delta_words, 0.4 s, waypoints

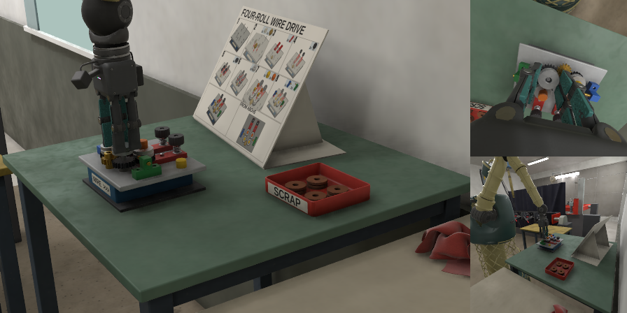R -227 405 1264, 0 100 0, -52 0 85, 36. Base. Camera 1379, -2 34 94, 100 5 0

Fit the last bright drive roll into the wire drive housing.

R down 11 tipaway 0 close 6 B500500500
